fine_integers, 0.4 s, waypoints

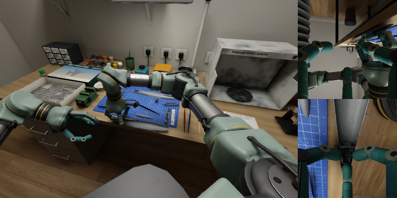R 527 -128 16, 0 0 -100, -39 92 0, 21, tips 0 -19 132, 16 9 132, -15 9 132. L 489 -7 85, -40 -75 -53, 89 -17 -42, 58, tips 0 37 146, 32 -19 147, -32 -19 147. Camera 100 -43 494, 67 -39 -64, -50 -87 0
52687,-12801,1591,6188,-30743,51,2087,0,-1916,13239,1584,915,13199,-1550,887,13226,48934,-740,8514,17623,18269,-13454,5816,0,3701,14613,3211,-1860,14662,-3213,-1859,14662

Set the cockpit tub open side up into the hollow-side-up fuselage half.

52686,-12791,1445,6249,-30735,59,2843,0,-2269,13239,1834,1070,13207,-1933,1088,13225,48928,-735,8518,17630,18276,-13446,5864,0,3723,14617,3239,-1883,14669,-3241,-1882,14669
